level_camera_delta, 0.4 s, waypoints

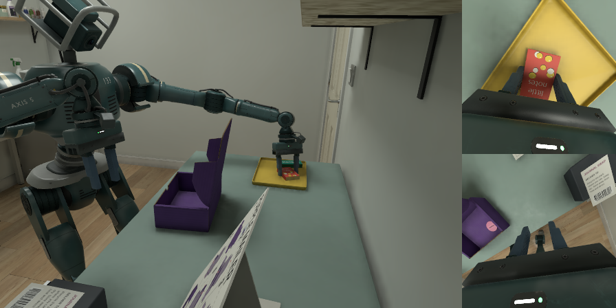R -270 300 625, 14 98 -10, -53 -1 -85, 38. L 236 505 1142, 7 96 -26, -97 0 -25, 58. Base. Camera 523, 1 35 94, 100 -2 0

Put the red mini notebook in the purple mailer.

R501500500 L497491500500500501495 B500500500
